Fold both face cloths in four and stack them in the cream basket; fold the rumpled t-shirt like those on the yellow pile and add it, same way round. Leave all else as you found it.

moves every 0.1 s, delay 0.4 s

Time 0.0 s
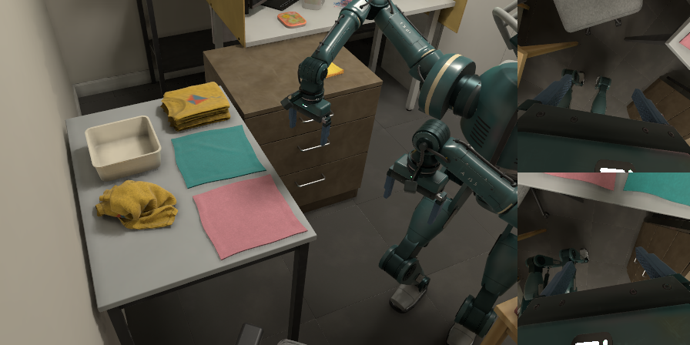C543 R537715520500600499430500571110e583635575 L591706436500600499429501571110e648678397

hold
R500498500 L500498500
R500492500e500492500 L500492500e500492500
R500483500e500483500 L500483500e500483500
R500477500e500478500 L500477500e500477500
R500473500e501477500 L500473500e499476501
R500474500e501477500 L500474500e499476501
R500478500e500478500 L500478500e500478500
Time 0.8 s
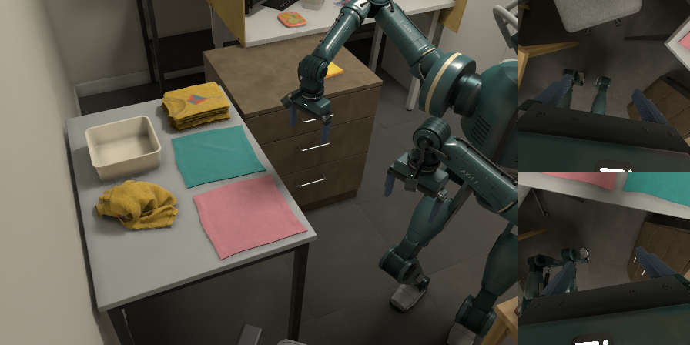C543 R537712520500600499430500571110e583634575 L591703436500600499429501571110e648677397

R500481500e499479500 L500481500e500479500
R500479500e500478500 L500479500e500478500
R500478500e500478500 L500478500e500478500
R500480500e499479500 L500480500e500480500
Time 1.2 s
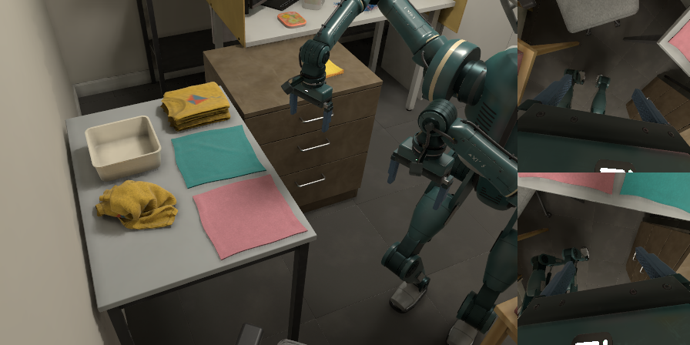C543 R537701520499600499430500571110e584624575 L591692436500600499429500571110e648666397

R500487500e498483500 L500487500e501485499
hold
hold
hold
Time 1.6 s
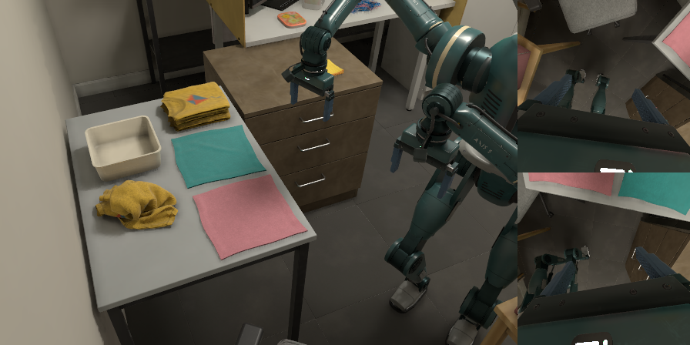C543 R537691520499600499430500571110e584613575 L591682436500600499429501571110e648655397

hold
hold
hold
B501498499
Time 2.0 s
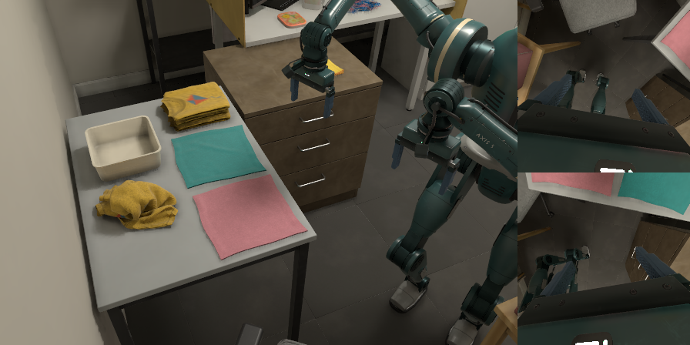C543 R537690520500600499430500571110e583611575 L591681436500600499429501571110e648653397

B503495497
B505491494
B508487492
B510484490
B511481489
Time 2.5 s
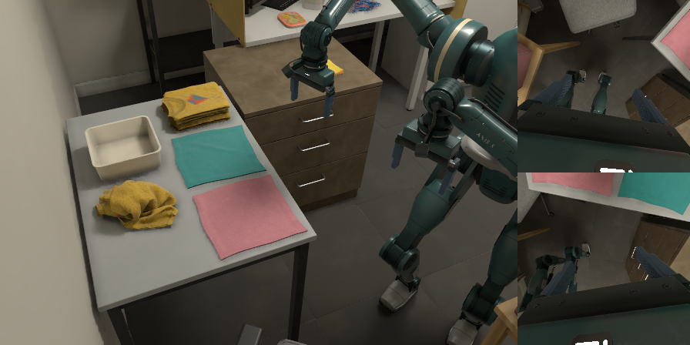C543 R537690520499600499430500571110e583610575 L591681436500600500429500571110e648653397

B513477487
B515474485
B516472483
B517470481
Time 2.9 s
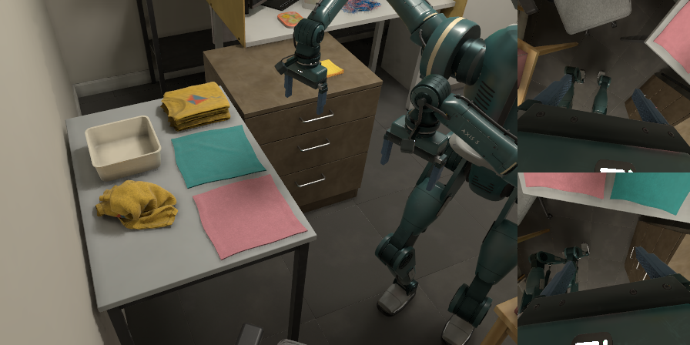C543 R531690526499600499432500573110e577610580 L582681440500600500431500573110e637653400

B519467480
B520465479
B521464478
B522462477
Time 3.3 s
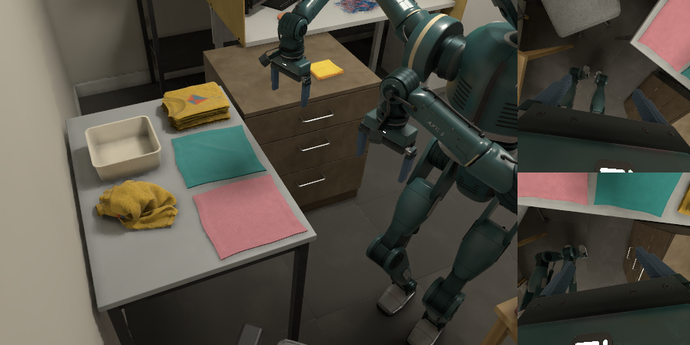C543 R521690535499600499435500576110e571610587 L569681447500600499434501575110e624653404

B522461477
B522460477
B522460476
B523460476
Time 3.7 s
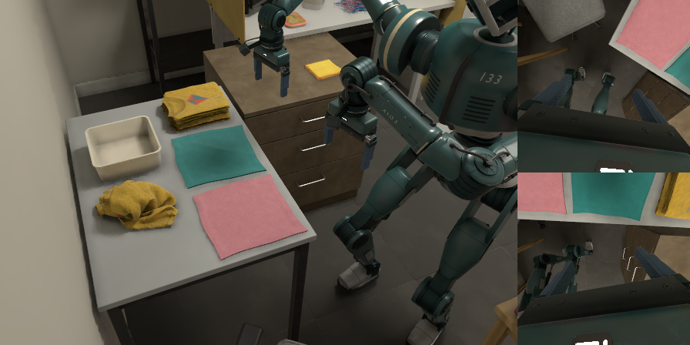C543 R506690551499600499440500580110e558610601 L548681460500600499440501580110e596653415

B523461476
B523461476
B522461477
B520463478
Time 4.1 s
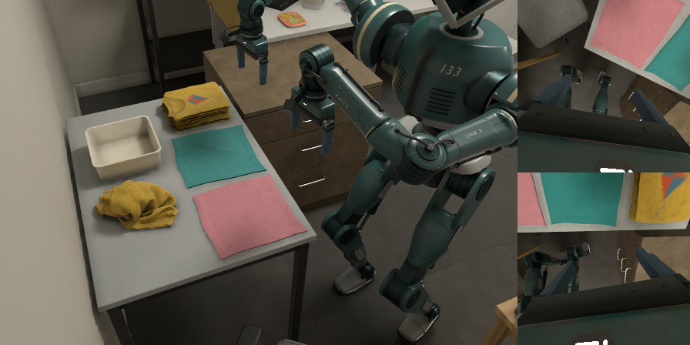C543 R492690569499600499446500584110e547610615 L527681475500600499445501584110e572653427

B520465479
B519468480
B518470482
B516471483
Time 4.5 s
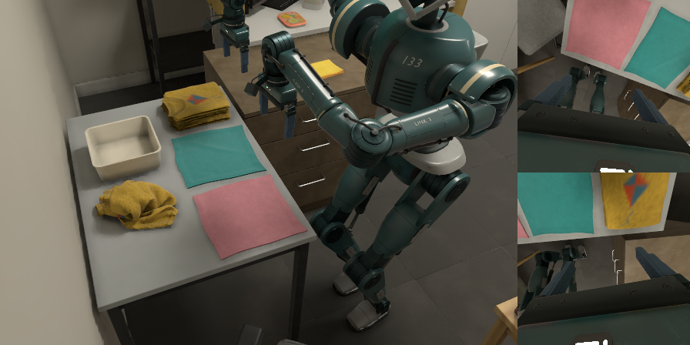C543 R480690585499600499451500587110e540610625 L509681489500600499451501587110e554653436

B515474485
B513477486
B511480488
B510483490
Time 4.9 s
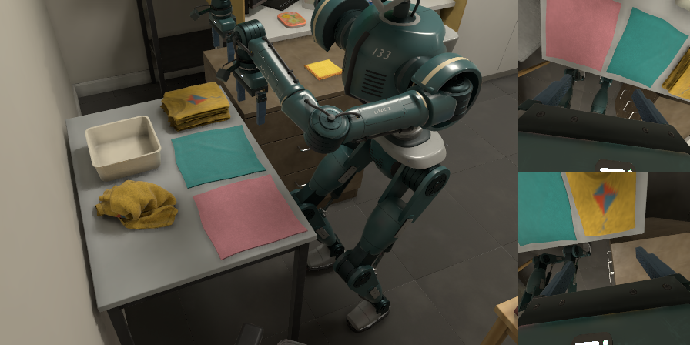C543 R470690601499600499457500590110e532610638 L494681504500600499456501590110e535653448

B508487492
B506491494
B503495496
hold
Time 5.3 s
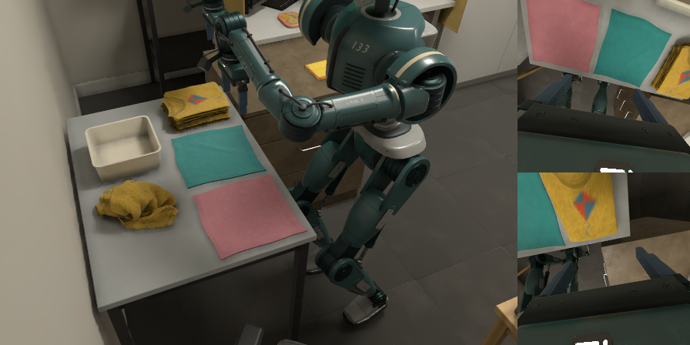C543 R464690613499600499460500592110e527610648 L483681515500600499460501592110e522653458

hold
hold
hold
hold
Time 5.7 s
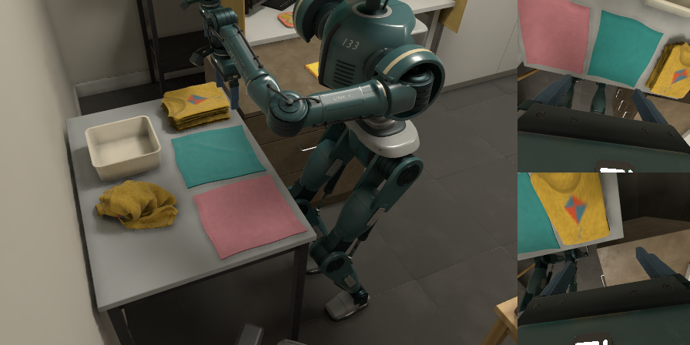C543 R461690619499600499462500593110e525610652 L478681520500600499462501592110e516653462

hold
hold
R499502501499499500500
R498505502499497500500e499511506
R498508502498496499500e498518510
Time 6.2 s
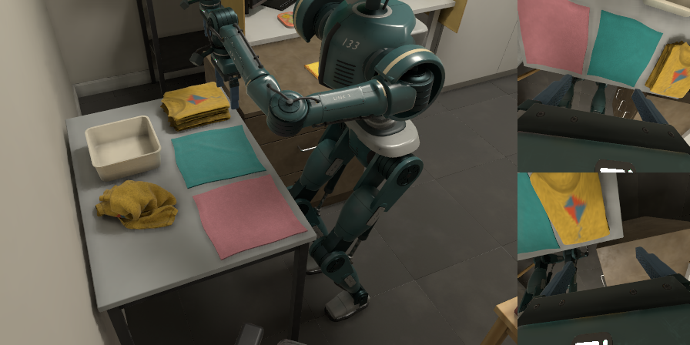C543 R461690618499600500462500593110e525610652 L479681520500600499462501592110e516653462

R497510501498494499500e497523511
R496512501497493500500e496529512
R495516499497491499500e494533512
R494519496497490499500e491537510
R492521493497488499500e489542508
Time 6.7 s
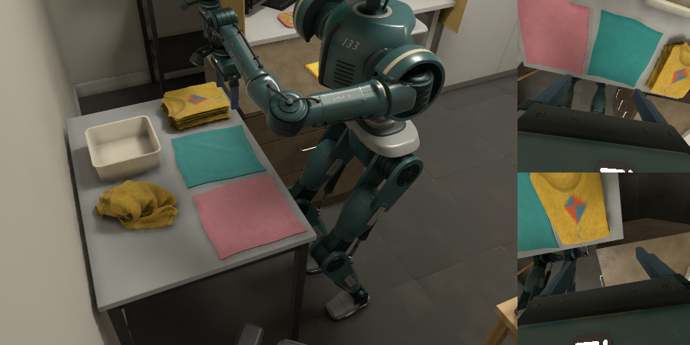C543 R461692619500600498459502591110e525615654 L478681520500600499462501592110e516653462

R491522489497487499500e485546504
R490523484497486499500e482548500
R489524478497484499500
R487522473498482500500
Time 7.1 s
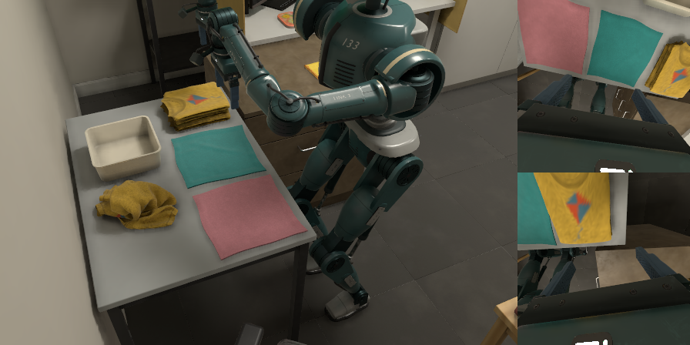C543 R458699618502600493446507584110e521633659 L478681520500600499462501592110e516653462

R486520467498481501500e473545482
R486517462499480501500e472540477
R486513459500480501500
R487510457500481502500
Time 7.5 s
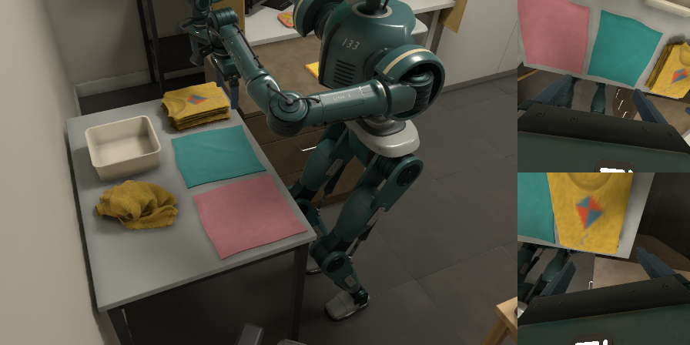C543 R454709611505599489429511569110e512654657 L478681520500600499462501592110e516653462

R487506454501480503500
R489501454502481503500
R490498456502482503500
R492495458502483503500
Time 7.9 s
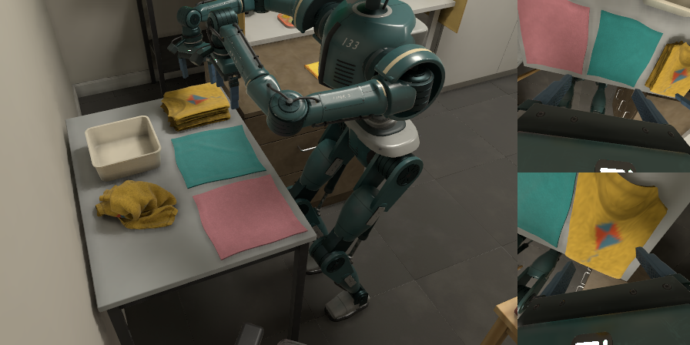C543 R447716594507599490412511545110e500670646 L478681520500600499462501592110e516653462

R494493462503485504500e481510466
R495492467503488504500e485508469
R497492472502490503500e488504474
R498493478502491502500e491502479
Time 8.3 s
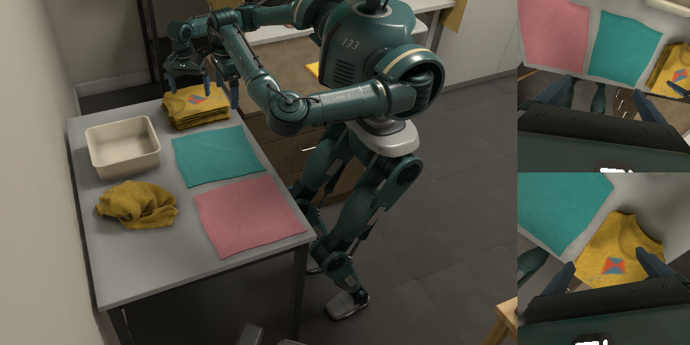C543 R442716575506600494402507519110e488677630 L478681520500600499462501592110e516653462

R499495484501493502500
R499497490
R499498496500499501500
hold
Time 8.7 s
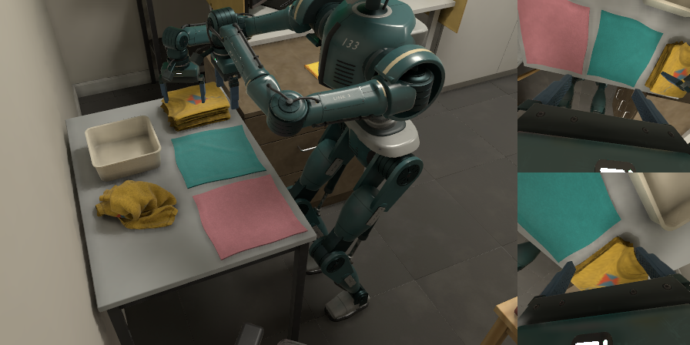C543 R441713563502600498400502503110e484679621 L478681520500600499462501592110e516653462

hold
R500501499500499500497 L497502498500504500497
R500501499500499500490e498495501 L494505496500508500490e501495496
R499501498500499500500e497493501 L492508494500512500500e502491493
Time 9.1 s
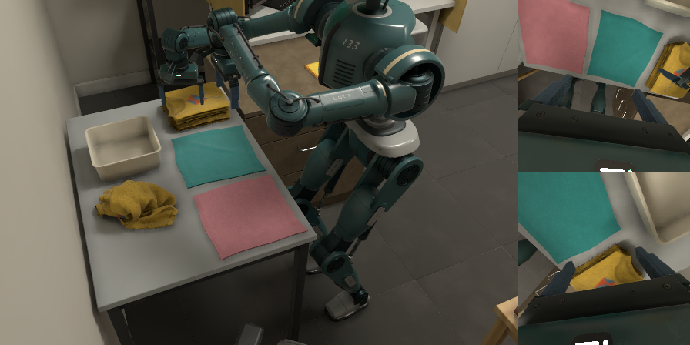C543 R440711558500600500400500497110e482680617 L478681520500600499462501592110e516653462

R498501498500498500494e497493500 L490509492500515500494e502489492
R499502497500497499500e498495500 L489511491500516500500e502490493
R499503498500497500494e498495500 L489512491500517500494e502492494
R499503498500498500500 L490513492500517500500e502497495
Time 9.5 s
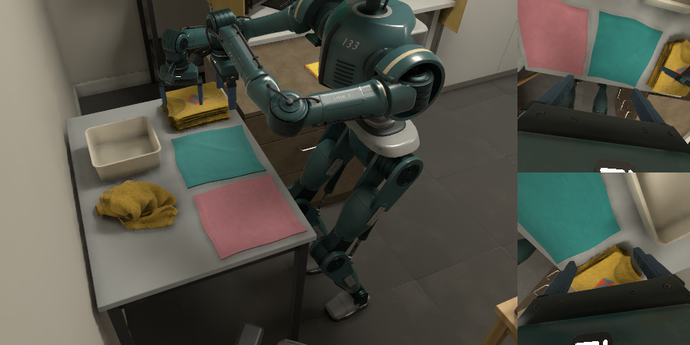C543 R440712558500600500400500496100e481678617 L477682519500600499469501595100e517651460

R499504497500498500494 L490513493500516500494
R499505497500497500500 L490515493500516500500
R499506497500497500493 L490515493500517500494
R498506497500498500500 L490515494500517501500
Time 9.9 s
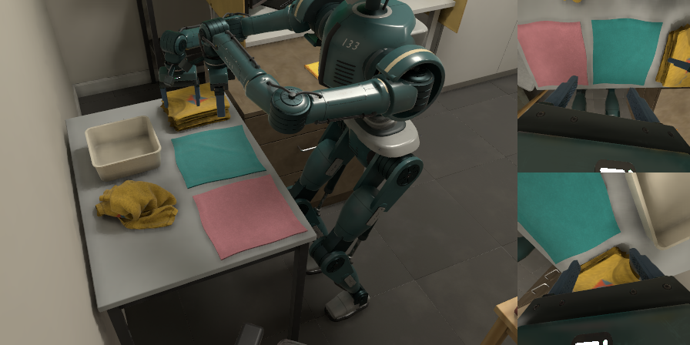C543 R439713557500600500400500492088e480676617 L472687515500600499493501600088e517648458

R498507497500498500494 L490516494500516501493
R499507497500497500500 L491517494500516500500
R499507497500497500494 L491517494500517500494
R499507498500498500500 L491518494500517500500
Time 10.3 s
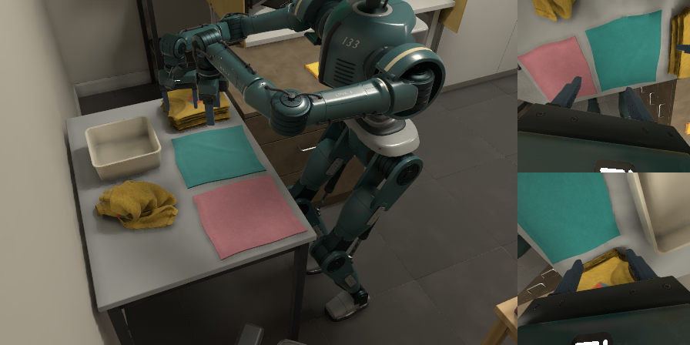C543 R439715555500600500401500488075e480676616 L468693512500600500518500598076e517651458

R498508498500498500494 L491518494500516500494
R498509497500497500500 L492519495500516500500
R499509497500497500494 L492519495500517501494
R499509498500498500500 L492519495500517501500
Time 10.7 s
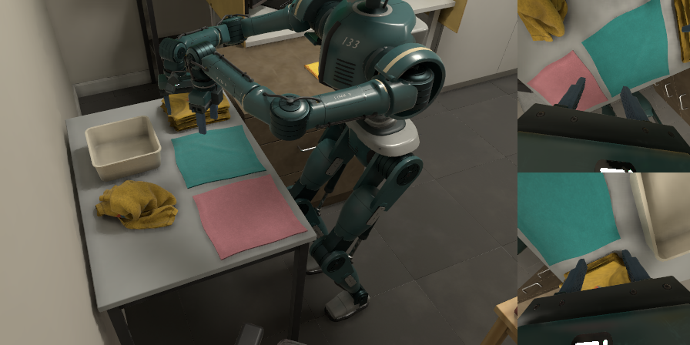C543 R438717554500600500401500484063e480677615 L464700510500600500539500592062e517653458

R499510498500498500494 L492520496500517500494
R498510497500497500500 L492521496500516500500
R498510497500497500493 L492520496500516500493
R499510497500498500500 L493521496500516500500
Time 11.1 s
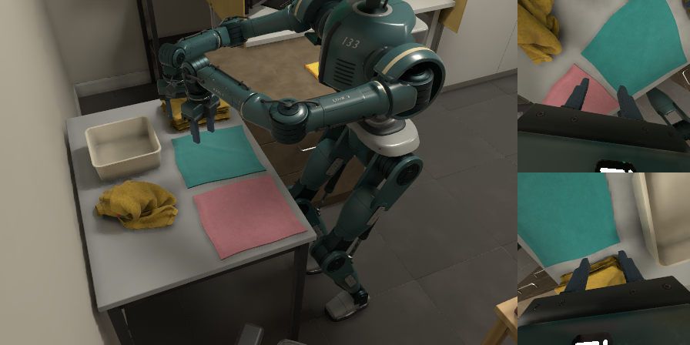C543 R438721553500600500402500480050e481679613 L460709507500600500563500578050e517658460

R499511497500498500500 L493521497500516501500
R499511497500497500500 L493521497500514501500
R498512498500497500500 L493522498500512500500
R498515498 L493524498500509500500
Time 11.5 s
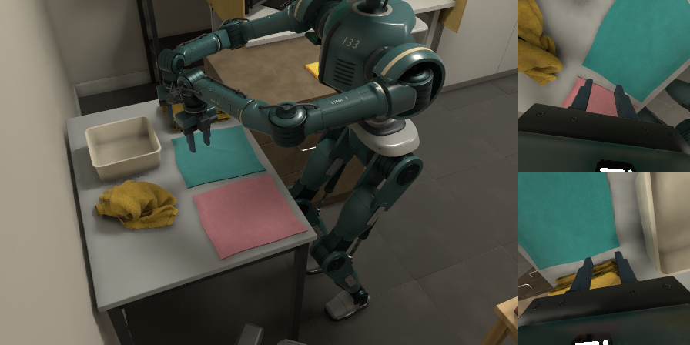C543 R437726552500600500403501477037e481680612 L457718506501600500580500560037e517662462

R499518497500498500497 L493526497500508500497
R499520497500497500500 L494527497500507500500
R499520498500497500500 L495527498500506501500
R499516498500498500500 L496521499500505501500
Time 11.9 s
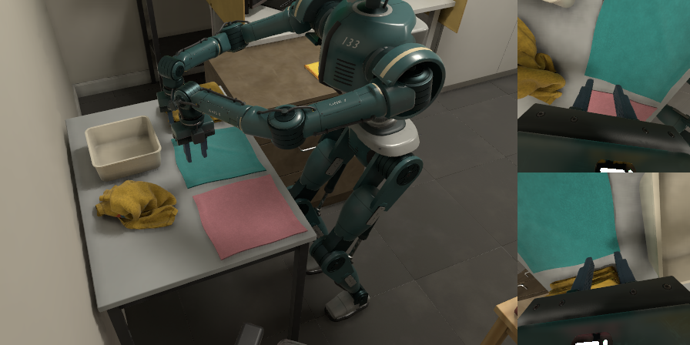C543 R436731551501600501404501473037e481682610 L454727505500600500590500543037e517666466

R499512498 L497515499500503500500
R499506499499499501500 L498507499
hold
R500499501500500500500 L500500500
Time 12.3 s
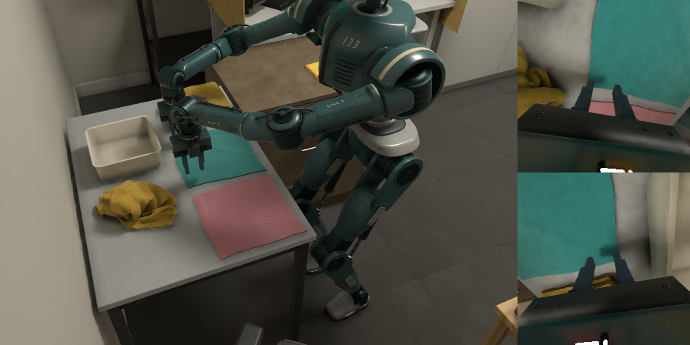C543 R436739550501600501405501470034e482685608 L452739504500600500594500533034e518671471

hold
hold
R500501500 L500501500
R500502500 L500503500
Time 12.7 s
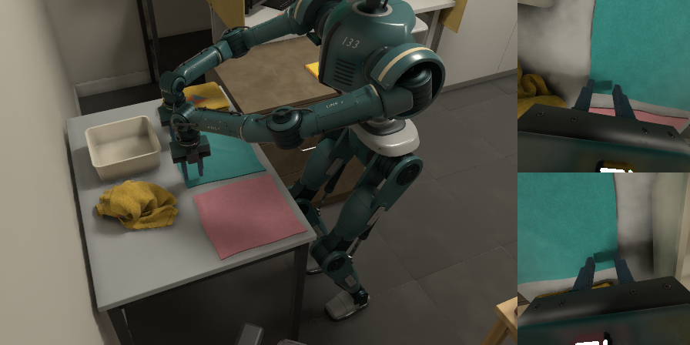C543 R435742549500600500405500468034e482685608 L451741503500600500595500532034e518672473

R500504500 L500504500
R500504500 L500504500
R500503500 L500503500
R500503500 L500503500
